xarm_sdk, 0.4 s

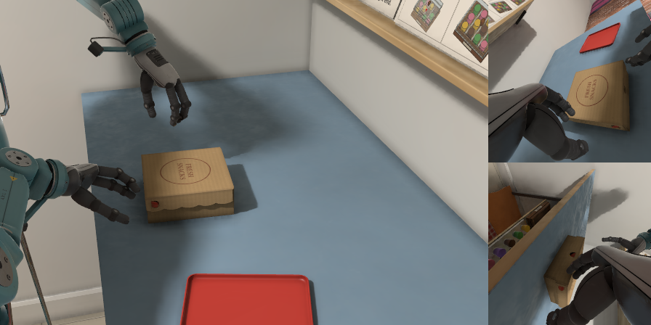R 341 -101 864, 79 -22 -57, 28 96 2, 70, tips 15 4 124, 21 89 126, 4 90 125. L 450 115 932, 0 0 -100, -65 76 0, 45, tips 15 -16 124, 21 -77 126, 4 -77 125. Base. Camera 291 -1071 1475, 24 84 -48, 96 -27 0
right.set_servo_cartesian([341.3, -101.2, 864.2, 178.0, 54.9, 162.0])
right.set_gripper_position(620)
right.move_thumb(14.7, 4.5, 124.4)
right.move_index(21.4, 89.3, 125.7)
right.move_middle(4.3, 89.6, 125.0)
left.set_servo_cartesian([450.1, 115.4, 931.8, -180.0, 0.0, -139.4])
left.set_gripper_position(401)
left.move_thumb(15.1, -16.5, 124.3)
left.move_index(21.5, -77.0, 125.6)
left.move_middle(4.3, -76.5, 125.0)
base.move(0.0, 0.0, 0.0)

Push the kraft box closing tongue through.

right.set_servo_cartesian([369.1, -134.8, 898.4, 178.3, 35.6, 146.5])
right.move_thumb(14.7, 4.9, 124.4)
right.move_index(21.4, 88.7, 125.6)
right.move_middle(3.5, 90.3, 125.6)
left.set_servo_cartesian([449.6, 148.3, 943.8, -180.1, -0.5, -135.4])
left.set_gripper_position(406)
left.move_thumb(15.5, -16.7, 124.4)
left.move_index(21.4, -77.1, 125.6)
left.move_middle(4.4, -76.3, 124.9)
base.move(0.0, 0.2, 0.0)
